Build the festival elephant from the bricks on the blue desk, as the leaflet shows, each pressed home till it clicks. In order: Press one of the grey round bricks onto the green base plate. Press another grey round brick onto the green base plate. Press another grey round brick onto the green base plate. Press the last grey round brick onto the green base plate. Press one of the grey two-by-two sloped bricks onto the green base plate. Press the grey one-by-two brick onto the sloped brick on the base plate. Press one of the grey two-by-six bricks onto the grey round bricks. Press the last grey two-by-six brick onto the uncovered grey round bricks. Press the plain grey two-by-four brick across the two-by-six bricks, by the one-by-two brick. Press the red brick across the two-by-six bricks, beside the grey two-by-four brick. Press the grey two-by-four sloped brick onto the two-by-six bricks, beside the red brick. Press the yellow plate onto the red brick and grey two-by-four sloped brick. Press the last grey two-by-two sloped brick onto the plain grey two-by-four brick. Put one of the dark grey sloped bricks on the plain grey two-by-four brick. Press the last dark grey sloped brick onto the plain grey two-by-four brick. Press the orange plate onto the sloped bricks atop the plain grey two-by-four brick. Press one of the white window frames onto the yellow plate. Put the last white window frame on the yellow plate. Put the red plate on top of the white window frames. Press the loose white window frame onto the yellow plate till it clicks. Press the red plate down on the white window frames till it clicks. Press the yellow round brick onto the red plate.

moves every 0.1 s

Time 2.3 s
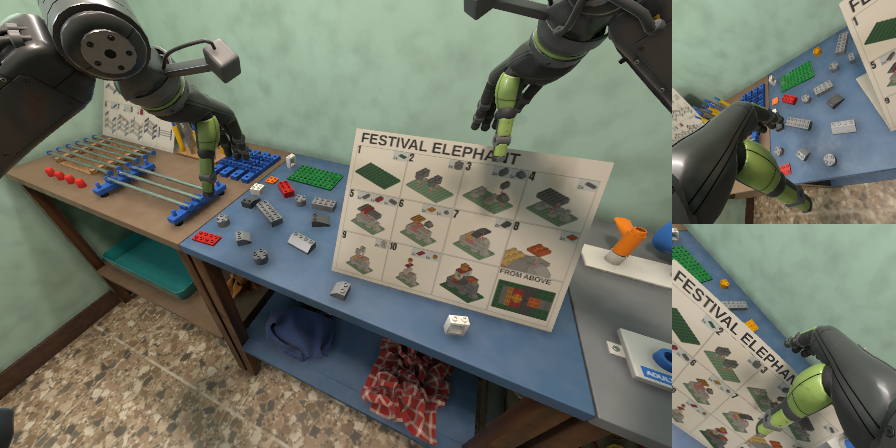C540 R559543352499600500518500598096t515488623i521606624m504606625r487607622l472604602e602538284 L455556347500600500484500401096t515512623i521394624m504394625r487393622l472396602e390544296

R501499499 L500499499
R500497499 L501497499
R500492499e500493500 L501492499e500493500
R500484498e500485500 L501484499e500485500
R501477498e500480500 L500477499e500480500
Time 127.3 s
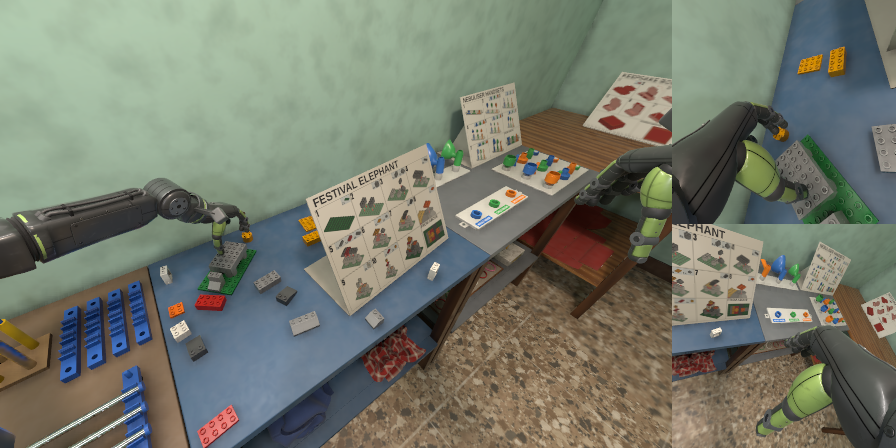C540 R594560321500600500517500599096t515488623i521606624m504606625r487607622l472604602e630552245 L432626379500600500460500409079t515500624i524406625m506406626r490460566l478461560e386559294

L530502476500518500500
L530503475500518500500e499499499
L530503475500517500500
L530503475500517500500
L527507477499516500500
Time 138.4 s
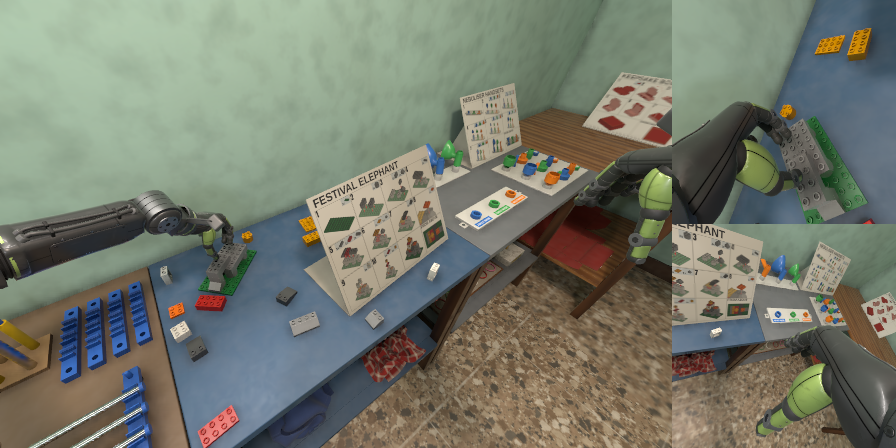C540 R594561321500600500517500599096t515488623i521606624m504606625r487607622l472604602e630553245 L424628374500600500482500402046t515484625i524422626m507422625r490460566l479461560e381560288

L500483497500496500500t500518500i500482500m500481500
L499484493500491500500
L499489490500486500500
L500494489500483500500
L500497489500482500500
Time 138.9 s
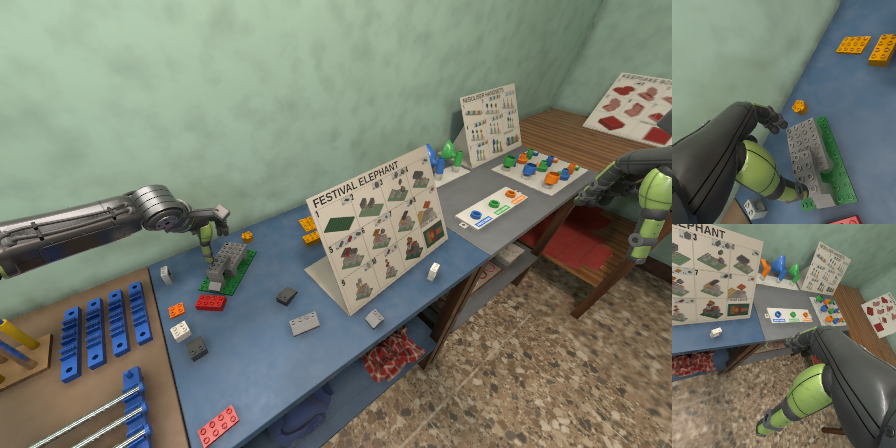C540 R594561321500600500517500599096t515488623i521606624m504606625r487607622l472604602e630553245 L424622371500600500505500400079t515500625i524406625m507406625r490460566l479461560e380558286

L499500489500481500500
L499501488500481500500
L499502488499481500500
L499503488499481500500e504497507
L500503488500482500500e505497507
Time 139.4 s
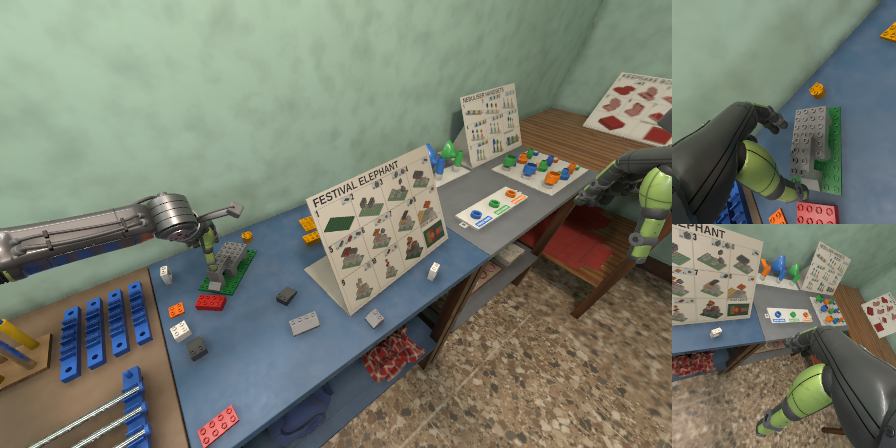C540 R594560321500600500517500599096t515488623i521606624m504606625r487607622l472604602e630552245 L423623365500600500539500408079t515500625i524406625m507406625r490460566l479461560e381558287

L500502488500482500500e505500507
L499502488500481500500e506502508
L499503488499481500500e506502508
L500502488499482500500e507502509
L500502488500481500500e507502509
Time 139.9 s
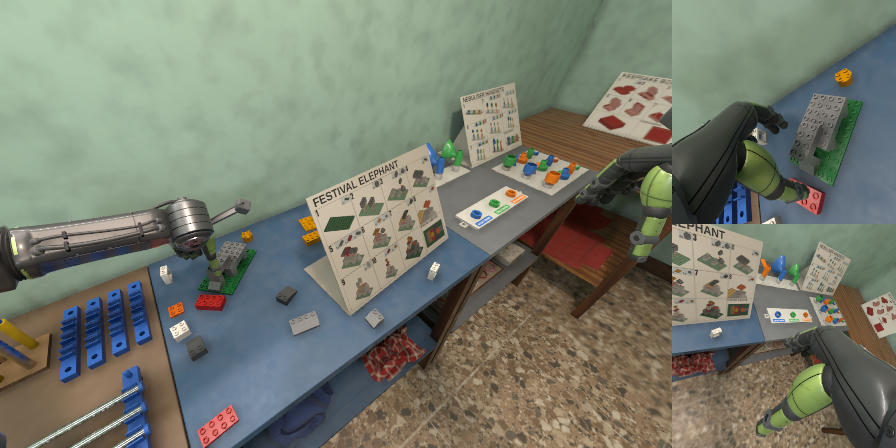C540 R594560321500600500517500599096t515488623i521606624m504606625r487607622l472604602e630552246 L423625359500600500568500427079t515500625i524406625m507406625r490460566l479461560e383558291

L499503488500481500500e507505508
L499502488500481500500e508504509
L499502489499482500500
L500503489499482500500
L499503488500481500500
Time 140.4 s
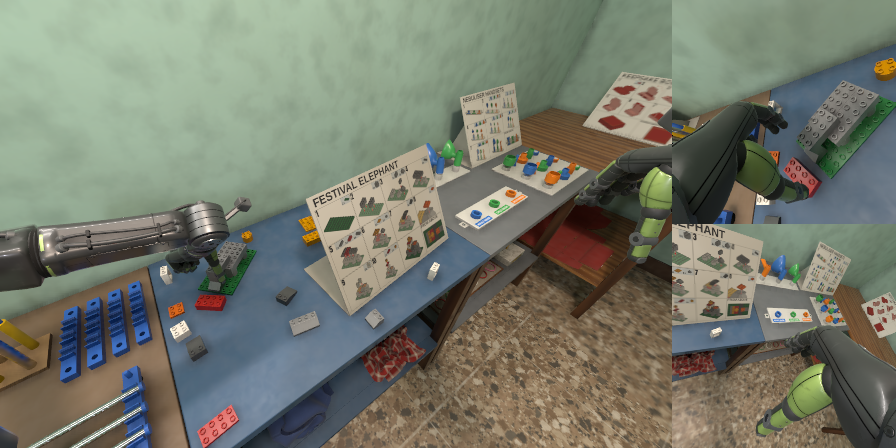C540 R594560321500600500517500599096t515488623i521606624m504606625r487607622l472604602e630552245 L422627353500600500589500455079t515500625i524406625m507406625r490460566l479461560e387560295

L499503488500481500500
L499504488499481500500
L499506489499482500500
L499508490500484500500
L499510491500486500500
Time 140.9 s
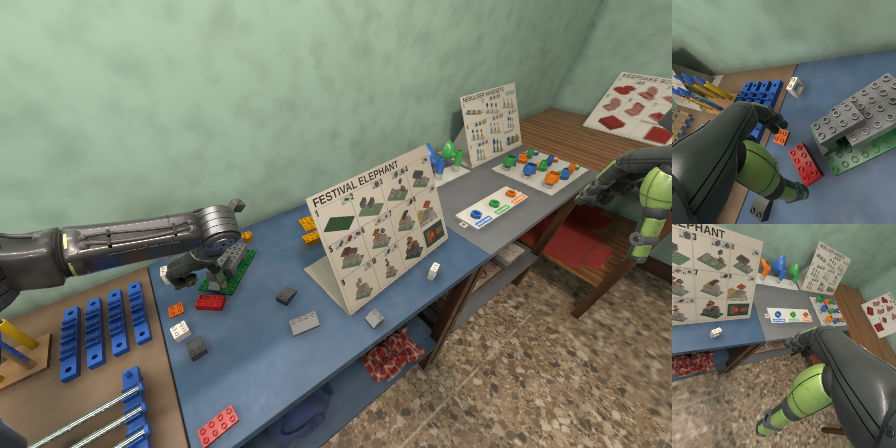C540 R594560321500600500517500599096t515488623i521606624m504606625r487607622l472604602e630552245 L422630348500600500599500486079t515500625i524406625m507406625r490460566l479461560e390563298

L500512493500490500500
L500514495500494500500
L499509497500497500500
hold
hold
hold
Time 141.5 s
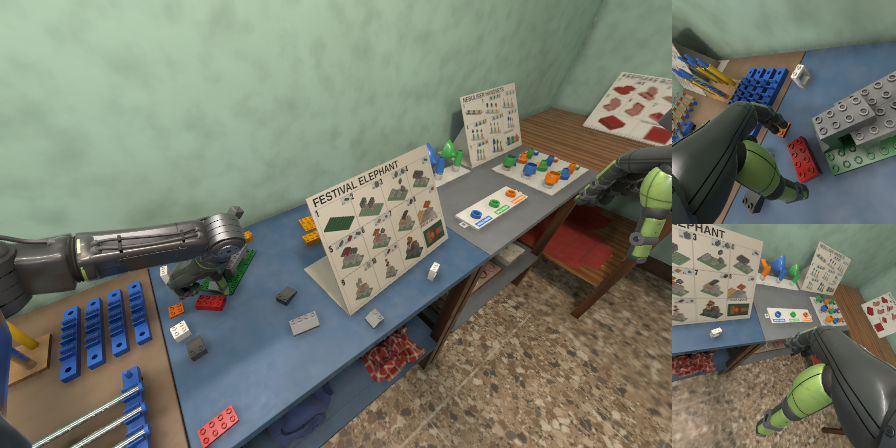C540 R594560321500600500517500599096t515488623i521606624m504606625r487607622l472604602e630552245 L422635346500600500600500495079t515500625i524406625m507406625r490460566l479461560e391566298

L500506500e502499502
L499513500
L500517500
L500517499
L500513498
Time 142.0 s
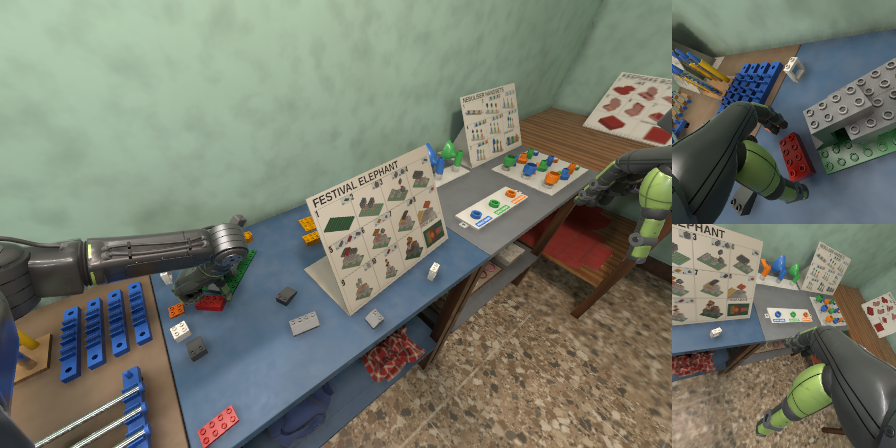C540 R594561321500600500517500599096t515488623i521606624m504606625r487607622l472604602e630552245 L422642346500600500600500494079t515500625i524406625m507406625r490460566l479461560e393568299

L499508499
L500505499
L500503499
hold
hold
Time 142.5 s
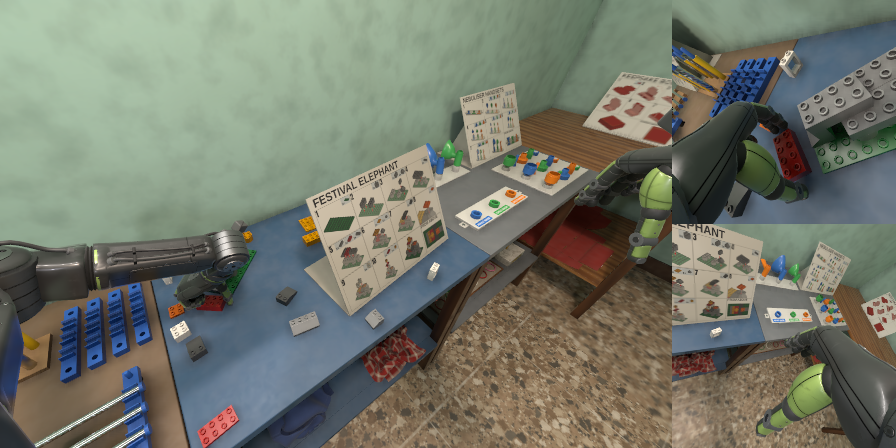C540 R594560321500600500517500599096t515488623i521606624m504606625r487607622l472604602e630552245 L422645346500600500600500494079t515500625i524406625m507406625r490460566l479461560e393570300

hold
Lt500490500i500512500m500512500
hold
Lt500491500m500510500
Lt500502500i500499500
Lt500491500i499505500m500504499r500500498l500499499
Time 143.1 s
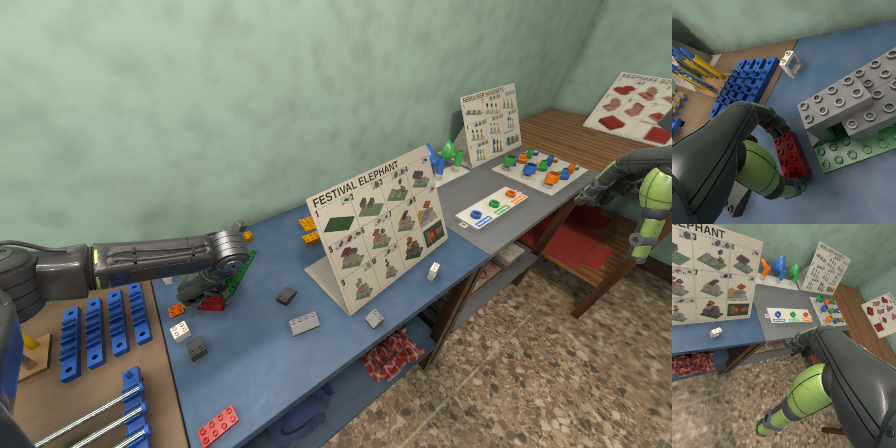C540 R594560321500600500517500599096t515488623i521606624m504606625r487607622l472604602e630552245 L422645346500600500600500494062t515493625i524416626m507417625r490460566l479461560e393570300

Lt501478498i499511499m499509498r500500497l501500497
Lt502468495i499515498m499514497r500500497l501500497
Lt502471495m500513497r500500497l501500497
L500494499t501473495i499515498m500514497r500500497l501500497
L500486499t501477497i499514499m500513498r500500497
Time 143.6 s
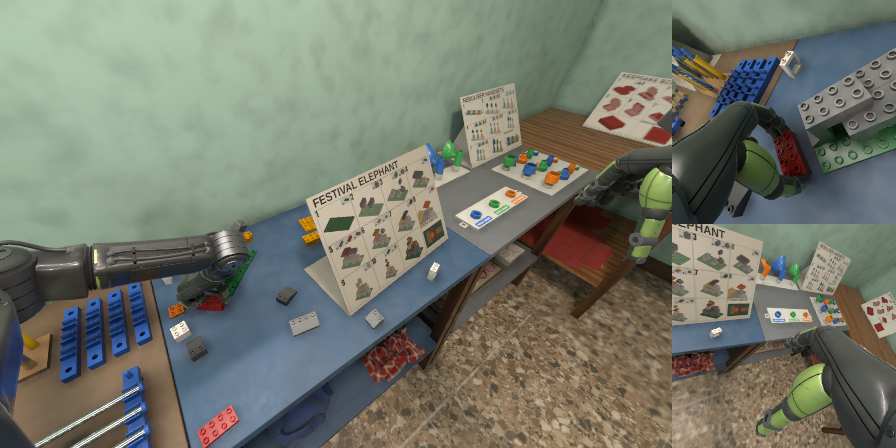C540 R594560321500600500517500599096t515488623i521606624m504606625r487607622l472604602e630552245 L422644346500600500600500494058t516490625i523418625m506417625r490460562l479461556e393570299

L500476501500501500500t500481498i499511499m500511498r500500497l500500498
L500467505t500484499i500509500m500508499r500500497l500500498
L501462513500501500500t500487499i500507499m500507499l500499498e501483504
L502462520500502500500t500488499m500506499r500499498
L503465528500503500500t500489499i499506499l500499499
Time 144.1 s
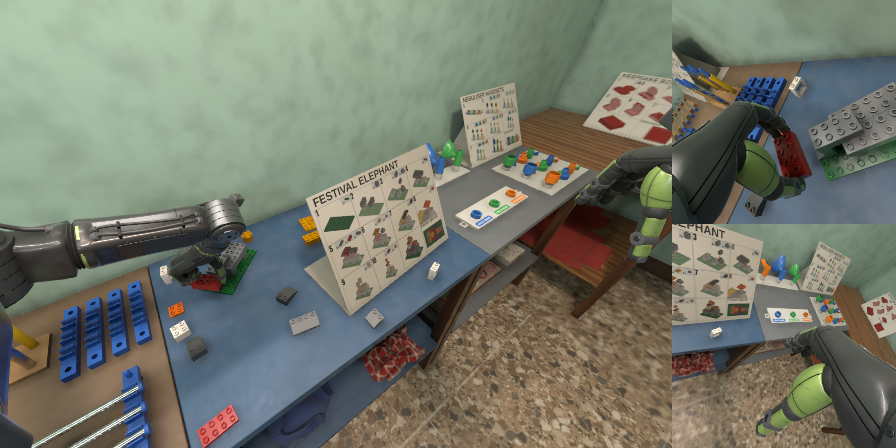C540 R594560321500600500517500599096t515488623i521606624m504606625r487607622l472604602e630552246 L422627351500600500600500492059t515492624i524418625m507418625r490460558l479460553e393562301

L504471535500504500500l500499499
L505481540500505500500t501488500r499499499
L505489543500505500500
L504500540501504501500
L503510532501503501500t501486499r500498499l500499499e523502513
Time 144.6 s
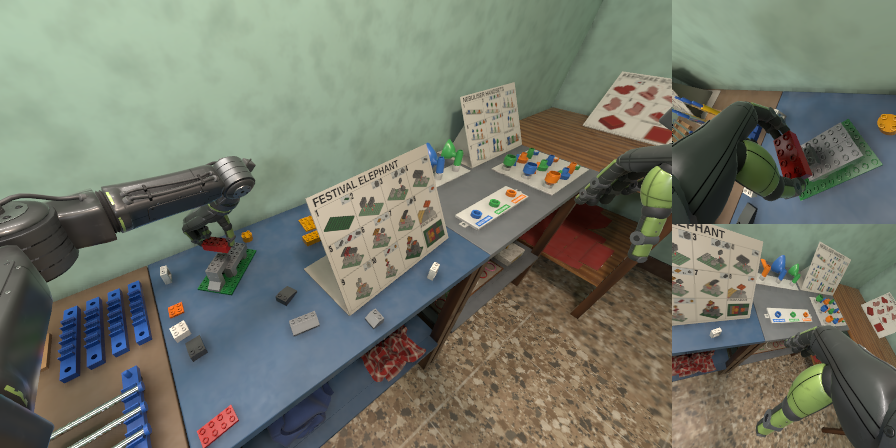C540 R594560321500600500517500599096t515488623i521606624m504606625r487607622l472604602e630552245 L425619373500600499599500485059t515492625i523418625m507418625r490459557l478459552e404560309

L502516520501503500500t501485499i500507500m499506499
L500517509t501484499m499507499
L499514502t501485499
Lt501486499
hold
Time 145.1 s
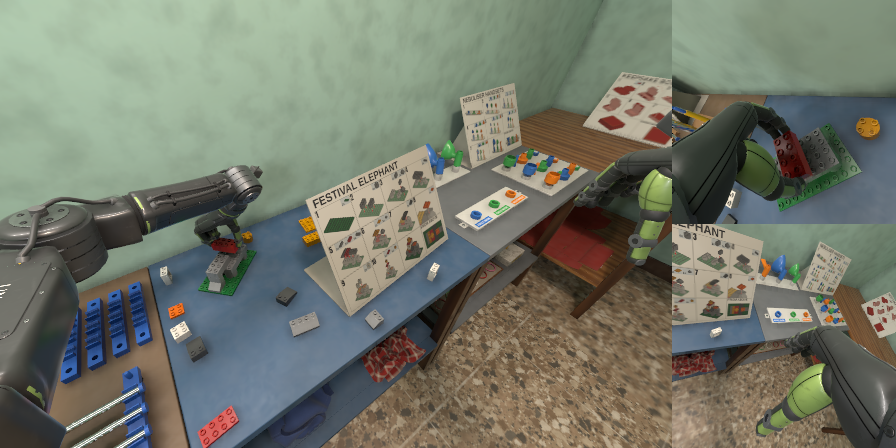C540 R594561320500600500517500599096t515488623i521606624m504606625r487607622l472604602e630553245 L425627379500600500598500482059t515492624i524418625m506418625r490457556l478458551e409563311

L500499499
hold
L499499500
L496500500501499500500
L496501500501498500500t501487499i499506499m500506499
L497503500
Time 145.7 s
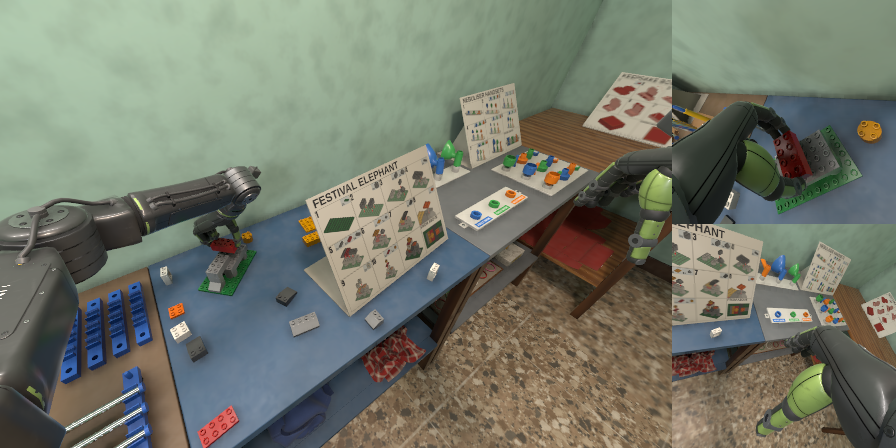C540 R594561321500600500517500599096t515488623i521606624m504606625r487607622l472604602e630553245 L424628379500600501599500484059t516492624i523418625m506418625r490457556l478458551e408563311

L499505499
L500507498
L500507498t500488500i500506500
L499505498m500505499
L499504498
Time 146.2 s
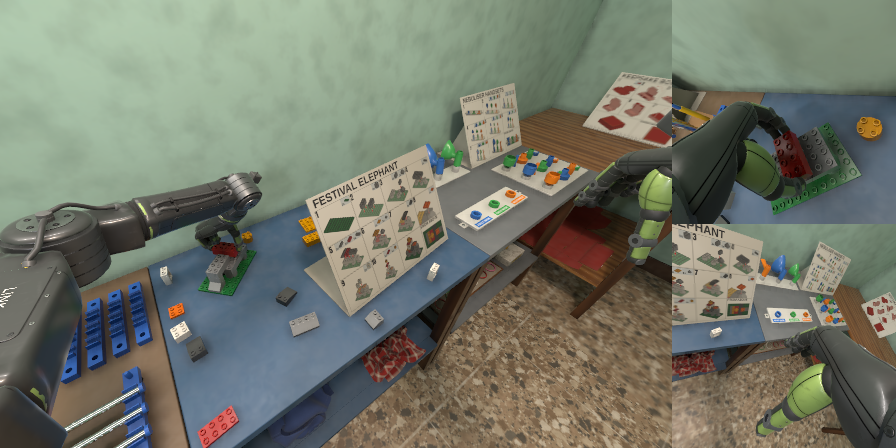C540 R594561321500600500517500599096t515488623i521606624m504606625r487607622l472604602e630553245 L424631379500600501599500484059t516492625i524418625m506418625r490457556l478458551e409565311

L500504499t500486499m500506499
L500503499t500485499i499507500m500507499
L500503499t500484499i499508500
L499503499t500485499
L499503499
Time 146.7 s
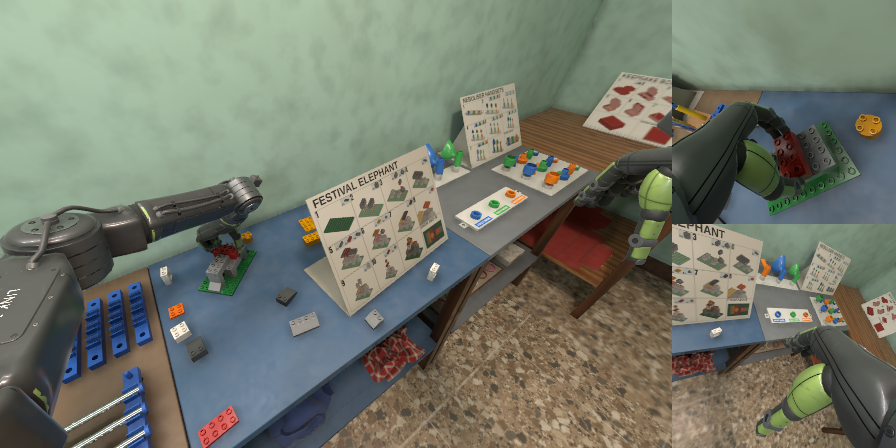C540 R594561321500600500517500599096t515488623i521606624m504606625r487607622l472604602e630553245 L424634379500600501599500484059t515492625i523418626m506418625r490457556l478458551e409566311

L500502499
L500502499
L500503499
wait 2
Lt501490500i500505500m500505500
Lt500497500i500502500m500502500
Lt500501500i500499500m500499500
Lt500503500i500497500m500497500
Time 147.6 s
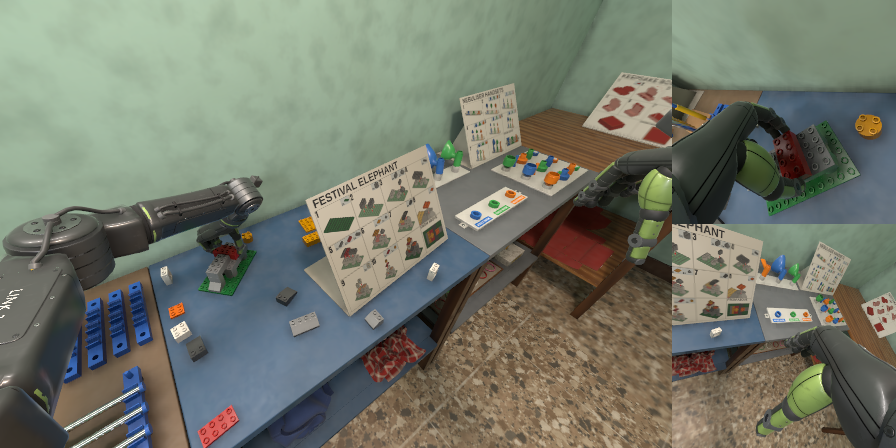C540 R594561321500600500517500599096t515488623i521606624m504606625r487607622l472604602e630553245 L424634379500600501599500484061t515493624i523417626m506417625r490457556l478458551e409567312

Lt500505500i500495500m500495500
Lt500506500i500492500m500492500r500500503l500502504
Lt500502500i500494500m500495500r500501504l500501503
Li500497500r500502507l501502506
L499497499
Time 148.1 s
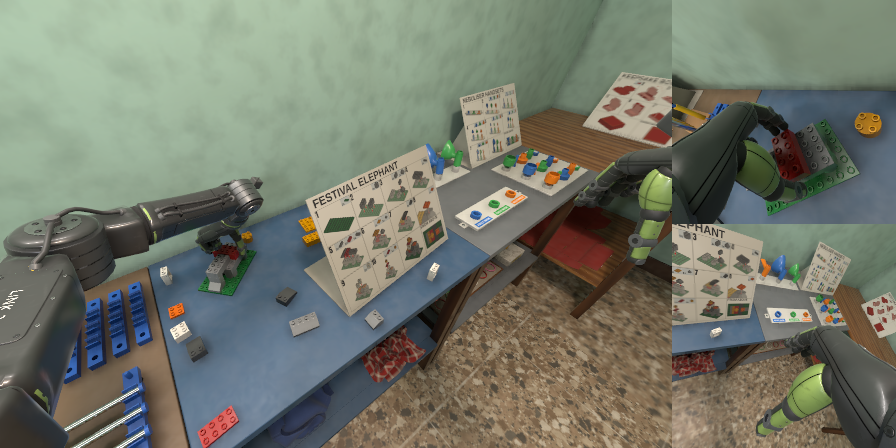C540 R594561321500600500517500599096t515488623i521606624m504606625r487607622l472604602e630553245 L424635379500600501599500484073t515498625i523409626m507409625r490459561l478460555e410567311

L499494499r500500503l500500503
L499490499r500500502l500500502
L500486499r500500502l500500502
L500485499
L500490499r500501501
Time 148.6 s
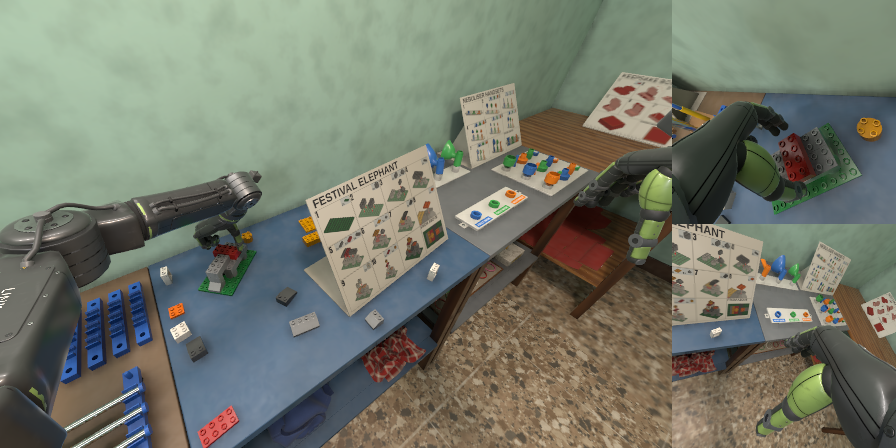C540 R594561321500600500517500599096t515488623i521606624m504606625r487607622l472604602e630553245 L424630379500600501599500484073t515497624i523409626m507409625r490459565l478461559e409565311

hold
hold
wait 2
L497499499t500489500i500510500m500512500
L494499500
L493500500t500489500i500510500m500512500
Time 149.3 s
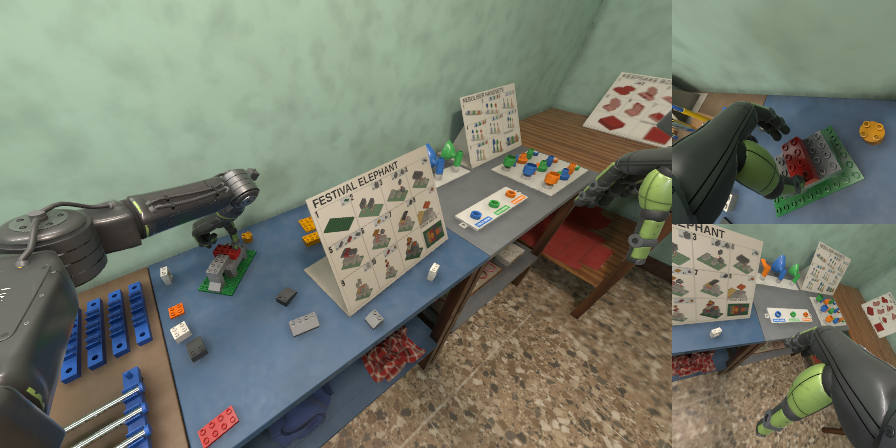C540 R594561321500600500517500599096t515488623i521606624m504606625r487607622l472604602e630553245 L422629379500600501599500484054t515488625i523418626m507420625r490460566l478461559e408565311

L494500500t500492500m500505500
L494500500t500498500i500505500m500504500
L494499500t500498500i500505500
L493500500499500500500t500499499i500502499m500502499
L493500500t501491499i500504499m500504499r500500498l501500499
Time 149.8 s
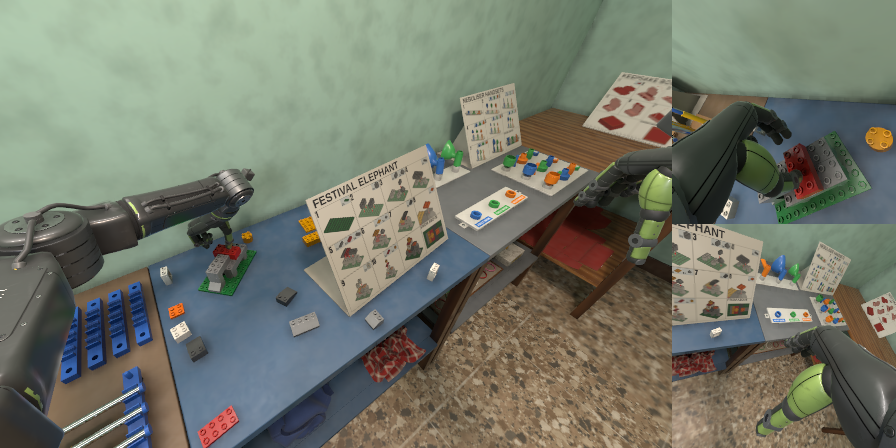C540 R594561321500600500517500599096t515488623i521606624m504606625r487607622l472604602e630553245 L419630379500600500599500484042t515482624i523425625m506426625r490460566l478461559e407565310

L494500500t500498500i500502500m500501500r500500501l501500500e501497502
L494500500t500496500i500504500m500502500r500500499l500500499
L496501500t500503500i500499500m500498500r500500501l500500501
L498504500m500498500
L500508499
